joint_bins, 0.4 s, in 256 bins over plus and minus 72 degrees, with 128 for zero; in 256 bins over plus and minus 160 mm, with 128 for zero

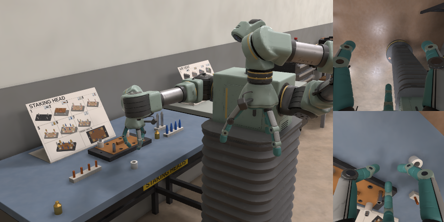R joints 90 4 99 134 65 100 7, 218 -476 80, -1 0 -100, 100 6 -1, 45, tips 0 -30 147, 26 15 146, -26 15 147. L joints 128 38 -104 89 -105 125 -54, 488 229 365, 0 0 -100, 51 -86 0, 142, tips 0 82 147, 71 -41 147, -71 -41 147. Torso joints 392. Base. Camera 1261 570 698, -74 -61 -30, -63 78 -2

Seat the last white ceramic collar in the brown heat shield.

123 108 127 125 130 133 149 80 128 128 128 128 128 128 128 128 128 128 128 128 128 128 128 128 255 128 128 128 128 128 128 128 128 128 128 128 128 128
